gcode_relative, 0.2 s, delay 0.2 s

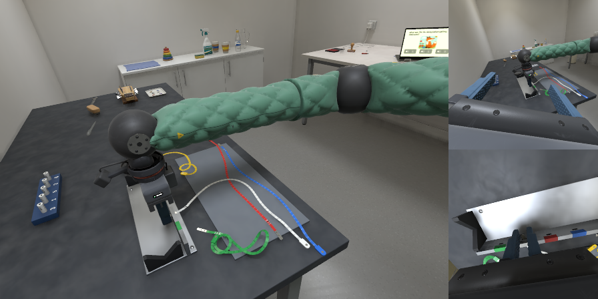R 860 14 34, -2 -4 -100, 87 -49 0, 16. L 627 267 269, 71 -70 -7, -67 -64 -37, 110. Base. Camera 516 231 426, 51 -68 -52, -83 -56 -8

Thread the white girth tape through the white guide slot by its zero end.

T1 G91 G1 X0.0 Y0.0 Z0.0 A0.0 B0.0 C0.0 S0.0
